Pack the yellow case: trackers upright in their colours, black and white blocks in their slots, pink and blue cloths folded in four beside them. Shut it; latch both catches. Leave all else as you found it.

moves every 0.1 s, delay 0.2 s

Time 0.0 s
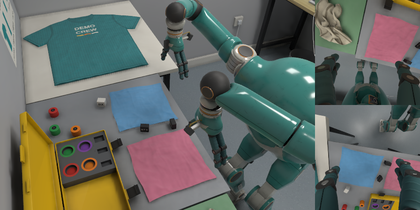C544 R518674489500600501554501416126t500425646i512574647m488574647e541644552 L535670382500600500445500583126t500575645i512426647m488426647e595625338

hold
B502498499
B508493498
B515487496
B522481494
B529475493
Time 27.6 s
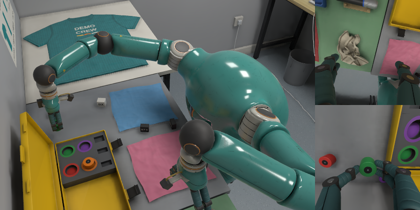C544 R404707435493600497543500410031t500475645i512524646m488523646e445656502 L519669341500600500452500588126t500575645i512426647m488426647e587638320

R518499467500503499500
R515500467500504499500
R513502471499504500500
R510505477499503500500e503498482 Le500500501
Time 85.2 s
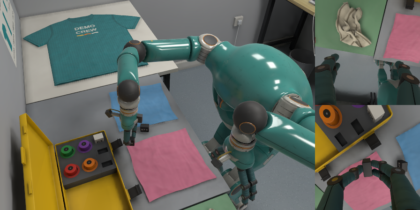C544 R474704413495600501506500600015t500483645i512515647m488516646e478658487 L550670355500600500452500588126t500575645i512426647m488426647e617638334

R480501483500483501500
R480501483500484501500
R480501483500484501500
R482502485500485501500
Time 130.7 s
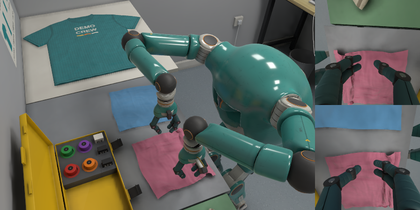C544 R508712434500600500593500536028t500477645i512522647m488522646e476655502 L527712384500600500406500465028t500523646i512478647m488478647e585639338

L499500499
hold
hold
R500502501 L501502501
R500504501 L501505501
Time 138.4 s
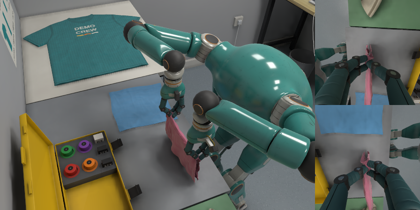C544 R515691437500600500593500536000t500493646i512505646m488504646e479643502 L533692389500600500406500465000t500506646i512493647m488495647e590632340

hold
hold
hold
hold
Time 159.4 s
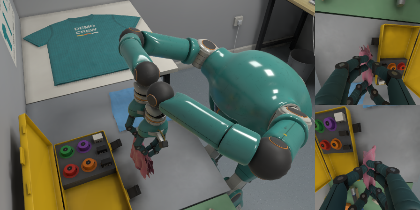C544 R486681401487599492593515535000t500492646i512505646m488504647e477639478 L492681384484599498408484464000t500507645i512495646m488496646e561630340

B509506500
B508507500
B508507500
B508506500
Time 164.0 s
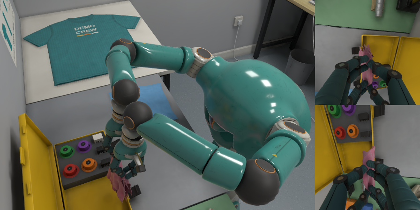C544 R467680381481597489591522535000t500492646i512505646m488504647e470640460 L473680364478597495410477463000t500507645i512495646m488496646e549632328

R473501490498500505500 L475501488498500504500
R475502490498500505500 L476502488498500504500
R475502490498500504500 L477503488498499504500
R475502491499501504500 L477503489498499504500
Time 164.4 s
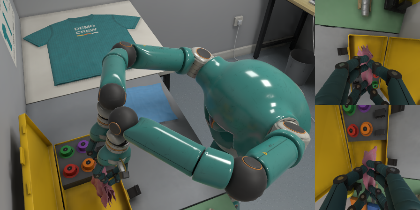C544 R456681376475596486589528536000t500492646i512505646m488504647e471641457 L462680359472596492412472463000t500507645i512495646m488496646e545634332

R476503492499501504500 L477503489498500504500
R477504492498500504500 L478504489498500504500
R478505493498500504500 L479505490499500503500
R480507493 L482507491499500503500
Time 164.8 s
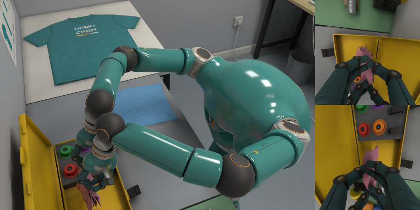C544 R445682371470594484587534535000t500492646i512505646m488504647e472643453 L451682355467594490413466463000t500507645i512495646m488496646e540637335

R482508494500501502500 L484508491
R484509495 L486509492
R485510496 L487510493
R486511496 L488511493
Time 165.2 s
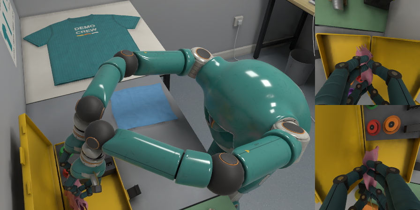C544 R437685368467593483586537534000t500492646i512505646m488504647e473646449 L443685351464593489414463464000t500507645i512495646m488496646e536640339

R488511497 L490511494
R490511498 L492511495
R492511499 L494511495
R494510499 L495511496
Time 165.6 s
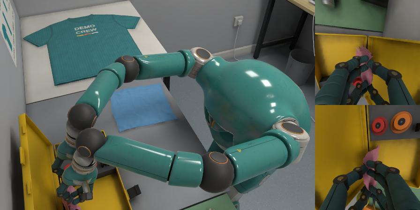C544 R432690366467593483586537534000t500492646i512505646m488504647e474649446 L438690349464593489414463464000t500507645i512495646m488496646e532644342

R495509500 L497509497
R497507500 L499506497
R498504501 L500504497
L500502498
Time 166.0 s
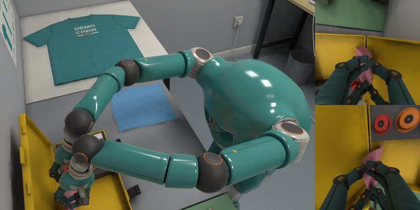C544 R430694365467593483586537534000t500492646i512505646m488504647e474651445 L436694349464593489415463464000t500507645i512495646m488496646e531646342

hold
R499500501
R499500501
hold
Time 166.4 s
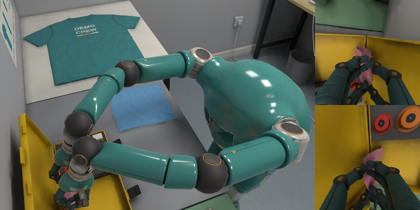C544 R430695365467593483586537534000t500492646i512505646m488504647e474651445 L436695349464593489415463464000t500507645i512495646m488496646e531647342

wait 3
R501500502 L502500499
R503502503 L504502500
R505503504 L506503501e506495494
R507504504 L508504502
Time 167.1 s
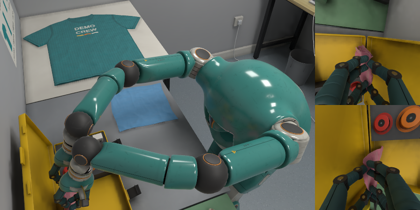C544 R430695365467593483586537534000t500492646i512505646m488504647e473651446 L436695349464593489415463464000t500507645i512495646m488496646e531647342

R510506505 L511505503
R512507506 L513507504
R512507506 L513507505
R512507506 L513507504
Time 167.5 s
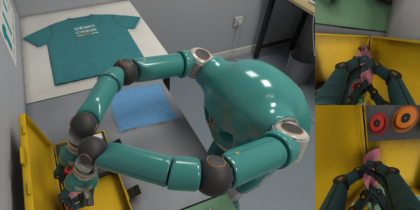C544 R434697366466593483586538534000t500492646i512505646m488504647e471652450 L440697350464593489415462464000t500507645i512495646m488496646e534645338

R513507506 L514507504
R513507506 L514508505
R512507506 L513507505
R512508506 L513508505
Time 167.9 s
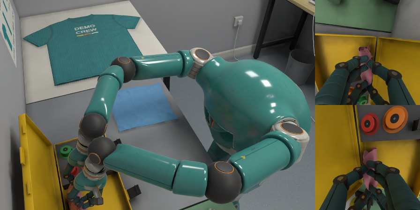C544 R439700368466593483586538534000t500492646i512505646m488504647e469653453 L445700352464593489415462464000t500507645i512495646m488496646e538644333

R512508505 L513508504
R512509505e498498507 L512509504
R512510505e498499506 L512509504
R511509505 L512510505
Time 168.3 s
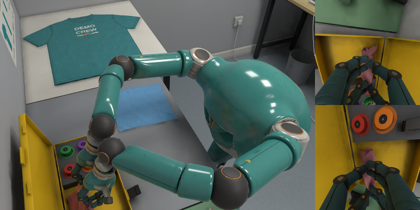C544 R445703371466593483586538534000t500492646i512505646m488504647e468653456 L450703354464593489415462464000t500507645i512495646m488496646e541644330

R510510505 L511510505
R510510505 L510510504
R510511504 L510510504
R510511504 L510511504
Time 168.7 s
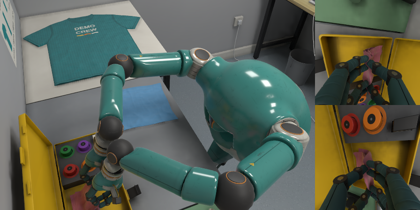C544 R449708373466593483586538534000t500492646i512505646m488504647e467654458 L455708356464593489415462464000t500507645i512495646m488496646e543645328

R510511504 L510511503
R509511504 L509512503
R508512504 L509512504
R508512504 L508512504
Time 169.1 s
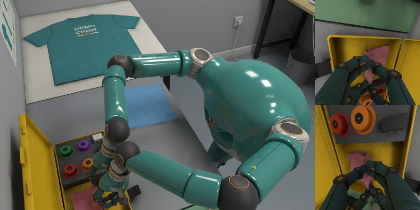C544 R454712374466593483586538534000t500492646i512505646m488504647e466656460 L460712358464593489415462464000t500507645i512495646m488496646e544646326

R507510503 L507510503
R506508502 L506509502
R504506502 L504506501
R503505502 L503504501
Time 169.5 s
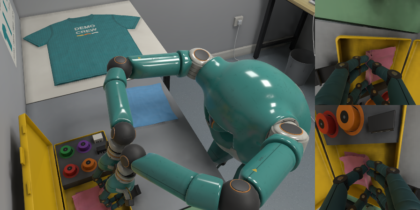C544 R457717376466593483586538534000t500492646i512505646m488504647e466658460 L463717360464593489415463464000t500507645i512495646m488496646e545647324

hold
hold
hold
R500499500500500498500t500517491i500487494m500487494 L500500500500500499500t500483491i500511494m500512494
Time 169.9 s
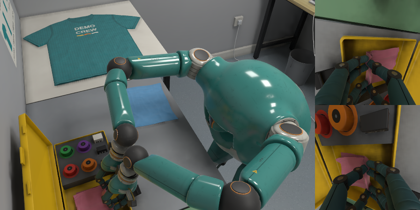C544 R458719376466593483586538534000t500492646i512505646m488504647e465658461 L464719360464593489415463464000t500507645i512495646m488496646e545648324

R500499500501500497500t500506495i500498497m500498497 L500499500501500497500t500495496i500501498m500501498
R499498500502500496500t500493499i500509500m500510500 L500498500502500495500t500508499i500490500m500490500
R500497500502499494500t500488500i500513500m500514500 L500498499502500494500t500513500i500487501m500486500
R500497500502499493500t500487501i500514501m500514500 L500498500502500494500t500514501i500486501m500485501
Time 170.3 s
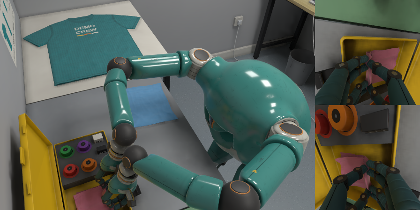C544 R458719376469594484587535534000t500492645i512506646m488506646e465658460 L464718360467594490414466463000t500508645i512494645m488495646e544648325

R500498500503500494500t500493501i500508501m500508500 L500497501503500494500t500507501i500493501m500492501
R500498500502500495500m500503500 L501498501503500495500i500496501e497497504
R500498500501500497500 L501499500502501497500i500497500
R500499500501500498500 Li500498500
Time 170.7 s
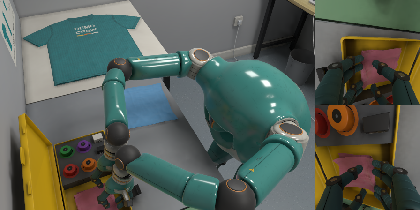C544 R458718377478597488590525536023t500480645i512519647m488519646e466659459 L464717360476597494411475462022t500521645i512482646m488481647e543648327

L500500500500500499500i500499500
Ri500499500 Li500500501
R500500500
Li500501500
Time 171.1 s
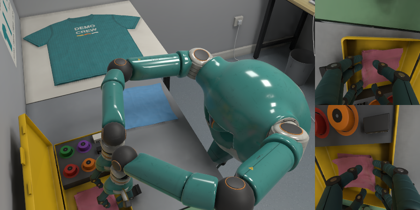C544 R458717377481597489591522536023t500480646i512520647m488519646e466659459 L464717360478597495410478462023t500521645i512480646m488481647e542648327

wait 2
R500498500 L500498500
R499496500 L500496499
R499493500500500499500 L499493499500500499500
R499490501501500498500 L499490499501500498500
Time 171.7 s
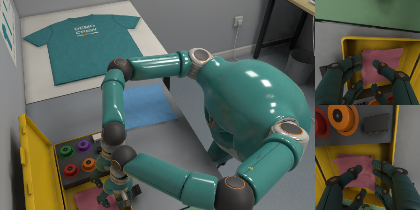C544 R458716377481597488590522536022t500480646i512519647m488519646e466658459 L464716360478597495410478462022t500521645i512481647m488481647e542647327

R499487501501500498500 L500486499501500498500
R499484501501500498500 L500484498501500498500
R499483503501500497500 L501482497501500497500
R499481505501500497500 L503482497501500497500
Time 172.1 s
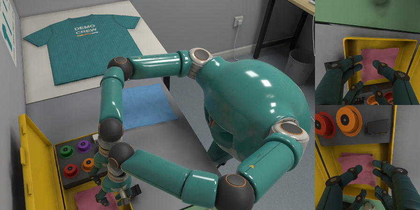C544 R458711377484598490591519537022t500480646i512519647m488519646e466656459 L464711359481598496410481462022t500521645i512481647m488481647e542645328

R500481506501500497500 L505481496501500497500
R501480507502500497500 L506480495501500497500
R501482508502500497500 L506482496502500497500
R501485507501500497500 L506485497502500497500
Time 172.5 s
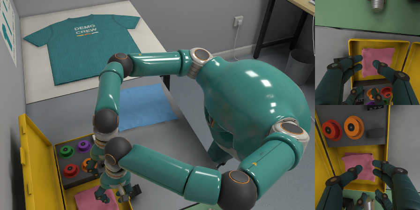C544 R458702380488599492592514537022t500480646i512519647m488519646e467652460 L466702357485599498409486462022t500521645i512481647m488481647e544642328

R501489505 L504489497
R501493503 L502493498500500499500
L501497499
R500499500 L500499500
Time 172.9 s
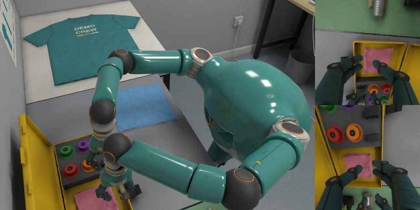C544 R458697382491599492592511537022t500480646i512519647m488519646e467650461 L468697356488599499408489462022t500521645i512481647m488481647e545641328

L500500500
R500500500500500499500
hold
hold
hold
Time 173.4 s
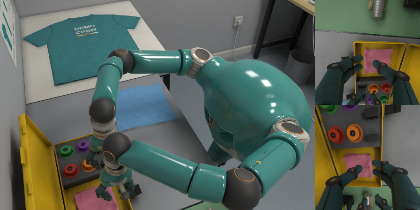C544 R458697382492599492592510537022t500480646i512519647m488519646e467650461 L468697356489599499408489462022t500521645i512481647m488481647e545640328

B495495500
B485488500
B476480500
B469474500
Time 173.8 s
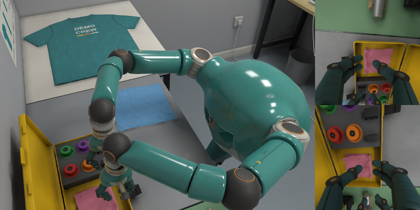C544 R459698383492599493592510537022t500480646i512519647m488519646e468650464 L469698357489599500408489461022t500521645i512481647m488481647e546641331

B466471501
B467471501
B471475500
B478482500
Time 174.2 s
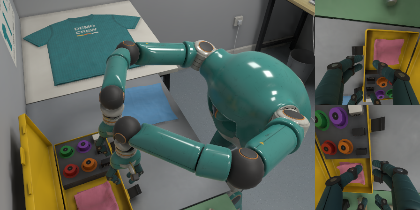C544 R466697400492599492592510537022t500480646i512519647m488519646e475650481 L476697375489599499408489461022t500521645i512481647m488481647e553640348

B488490500
hold
R499501497501500500500
hold
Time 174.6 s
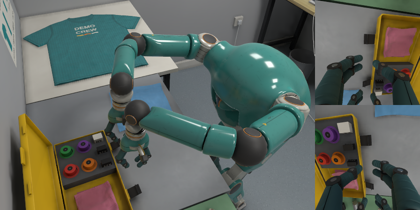C544 R470697411492599492592511537022t500480646i512519647m488519646e478650489 L480697385488599499408489461022t500521645i512481647m488481647e556640356

hold
hold
hold
hold
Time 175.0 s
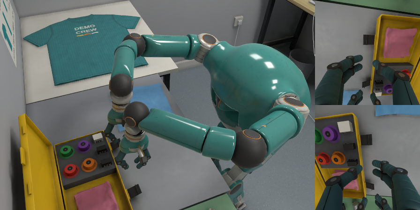C544 R469697410492599493592510537022t500480646i512519647m488519646e478650488 L479697384489599499408489461022t500521645i512481647m488481647e556640356

R500500505t500497500i500504500m500503500 L501500505t500503500i500497500m500497500
R501501511 L502501511500500499500
R501501519501501499500 L503501519500501499500i500497500m500497500
R502502526 L504502526500502498500
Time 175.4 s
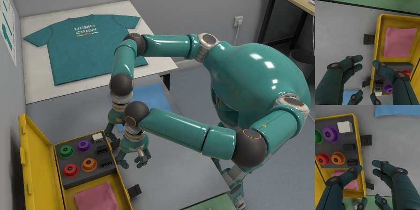C544 R469697411492599493592510537025t500478646i512520647m488520646e477650491 L480697386489599499408489461025t500522645i512480647m488480647e555640357

R503502533501501498500 L505503533500502497500
R503503538501501498500 L506503538500501497500
R502503539502501498500 L507503540500501497500
R503503540502501498500 L507503540500502497500
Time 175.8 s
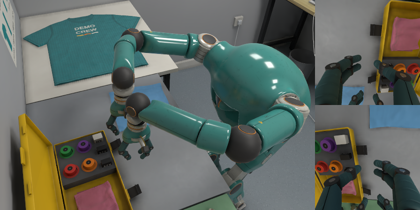C544 R471698424493600494593508536029t500477646i512522647m488522646e475650504 L482698398492600499407492464029t500523645i512478647m488477647e551639361

R503503539502501498500 L506503539501502497500
R503502539501501498500 L506503540501502497500
R503503540502501498500 L507504540500502497500
R503503540502501498500 L506505540
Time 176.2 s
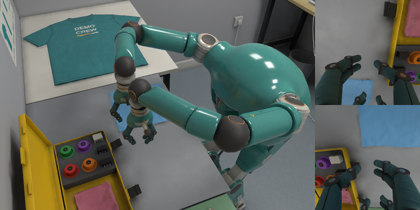C544 R472699441495600497594505535029t500477646i512523647m488522646e474651520 L485699415497600500406497466029t500523645i512478647m488477647e545639370

R503503540502501498500 L505505539500501499500e488497524
R503503539502501498500 L505506539501502499500e489498524
R502503539501501498500 L505508539501502499500
R502504539501501499500 L504509538
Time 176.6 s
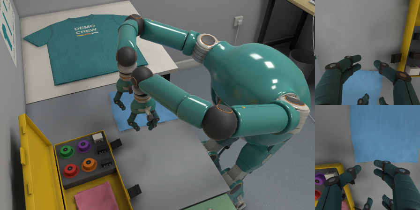C544 R473700459498600499594502534029t500477646i512523647m488522646e478651537 L488702433499600500405499468029t500523645i512478647m488477647e540638380

R502504539501501499500 L504508538500501500500
R502505540501501499500 L504509535
R502505540 L503510528500501500500
R501506539500501500500 L502511521
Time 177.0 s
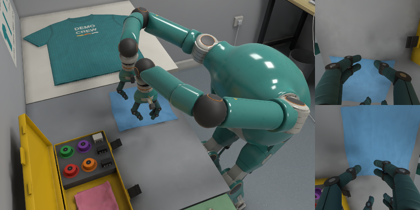C544 R474702476500600500595500532029t500477646i512523647m488522646e485651553 L490705450500600500405500470029t500523645i512478647m488477647e535640392

R501506539500502500500 L501511513
R501506539 L500510507
R501507537 L500508503
R501508534501501500500 L500505501
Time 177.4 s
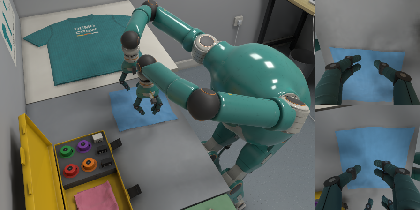C544 R475705494500600500595500530029t500477646i512523647m488522646e498649568 L491710458500600500404500471029t500523645i512478647m488477647e533642397

R501508528 L500502501500501500500
R501509522
R500510513 L500500500
R500510507
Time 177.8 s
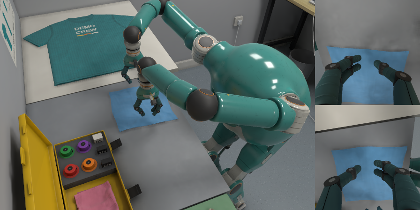C544 R476708507500600500596500529029t500477646i512523647m488522646e508647576 L491712459500600500404500471029t500523645i512478647m488477647e533643397

R500507503
R500505502
hold
hold
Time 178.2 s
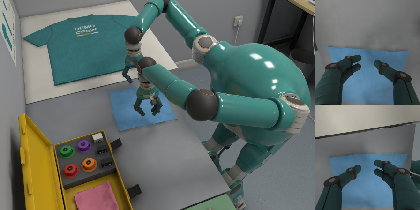C544 R476712510500600500596500529029t500477646i512523647m488522646e510647577 L491712459500600500404500471029t500523645i512478647m488477647e533643397

hold
hold
R500502499 L500502500
R500505499 L500504500
R500509500 L500507500
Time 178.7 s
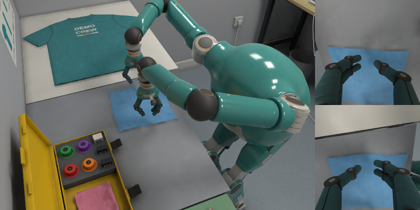C544 R476712510500600500596500529029t500477646i512523647m488522646e510647577 L491712459500600500404500471029t500523645i512478647m488477647e533643397

R499511500 L500509501
R499514499 L500512501
R499515499 L499514500
R499513499 L499514500
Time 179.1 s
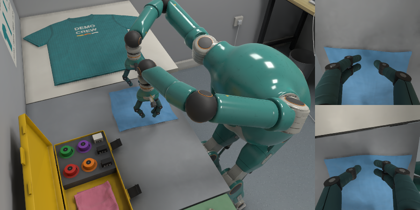C544 R475717510500600500596500529029t500477646i512523647m488522646e509647577 L491716459500600500404500471029t500523645i512478647m488477647e532645397

R500510500 L500512501
R500508500 L500509500
R500506500 L500507500
R500504500 L500505500
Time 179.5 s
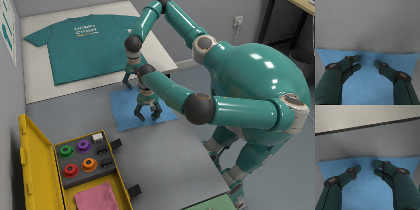C544 R475722510500600500596500529029t500477646i512523647m488522646e508648576 L491721459500600500404500471029t500523645i512478647m488477647e531648397

R500503500 L500504500
R500502500 L500503500
R500502500 L500502500
L500502500
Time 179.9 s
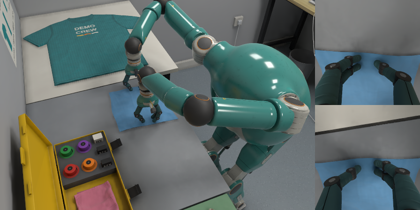C544 R475723510500600500596500529029t500477646i512522647m488522646e508648576 L491723459500600500404500471029t500523645i512478647m488477647e531649397

hold
hold
L500502500
R500502500
Li500499500
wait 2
Rt500505500i500496501m500496501 Lt500495500i500504500m500505500
hold
Rt500505500i500496500m500495500 Lt500495500i500504500m500505500
